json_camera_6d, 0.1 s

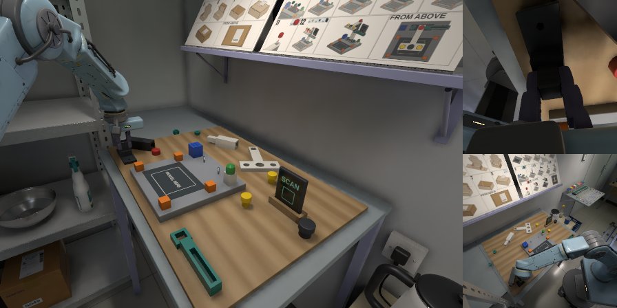R -370 -29 772, -4 89 45, 81 -23 54, 19. Camera 392, 5 -89 -44
{"arm": {"position": [-0.370, -0.029, 0.772], "rotation": [-0.584, -0.385, 0.715, 0.811, -0.228, 0.539], "gripper": 0.019}}

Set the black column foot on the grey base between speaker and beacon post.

{"arm": {"position": [-0.370, -0.033, 0.770], "rotation": [-0.584, -0.385, 0.715, 0.811, -0.229, 0.538], "gripper": 0.000}}
